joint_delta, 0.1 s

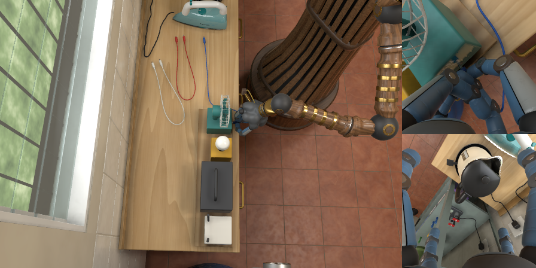R joints -18 104 73 139 -109 -93 -81, 333 -509 346, 5 0 -100, 75 -66 4, 195, tips 0 -110 179, 109 0 179, 0 109 179, -109 0 179. L joints 66 59 -98 116 51 -65 104, 688 179 44, 43 -34 -84, -62 -79 0, 6, tips 0 7 163, -26 0 111, -2 -18 161, 16 0 142. Torso joints 331. Base. Camera 1139 536 1560, -18 -25 -95, -83 56 1

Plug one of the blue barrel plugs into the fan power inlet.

L498500501499499501501494t500489491i500500503m502515489r506500492 B500500500
